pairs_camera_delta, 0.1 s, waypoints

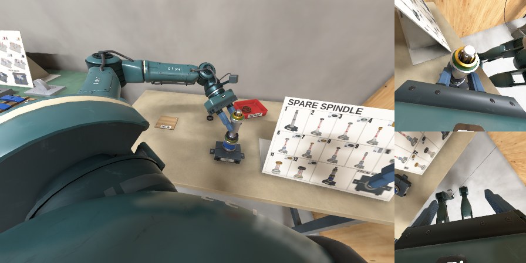R 365 119 205, 0 69 72, 69 52 -50, 110. L 133 -23 474, 50 86 3, -77 46 -44, 34. Base. Head 46 46. Camera 504, 0 -69 -72

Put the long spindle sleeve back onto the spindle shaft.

R: position x=+0 y=+0 z=-1 | L: position x=+0 y=+13 z=+13 rotation rx=+0.5 ry=-0.2 rz=+0.1 grip=-33 | base forward=+0 left=+0 turn_left=+0.1 | head pan=-0.7 tilt=-0.3
